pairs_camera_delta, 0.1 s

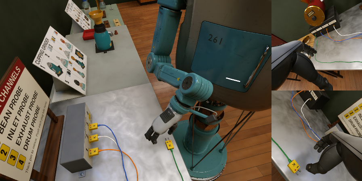R 95 164 545, 6 64 76, -91 36 -23, 50, tips 15 14 124, 21 79 126, 4 79 126. L 237 209 265, 9 69 72, 69 -56 46, 96, tips 15 12 123, 21 -106 124, 4 -106 125. Base. Camera 600, -9 -69 -72

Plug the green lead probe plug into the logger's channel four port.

R: position x=+28 y=+11 z=+1 rotation rx=+1.1 ry=+7.3 rz=+8.2 grip=+1 thumb thumb_x=+0 thumb_y=+0 thumb_z=+0 index index_x=+0 index_y=+0 index_z=+0 middle middle_x=+0 middle_y=+0 middle_z=+0 | L: position x=+0 y=+0 z=+0 rotation rx=+0.0 ry=+0.0 rz=+0.0
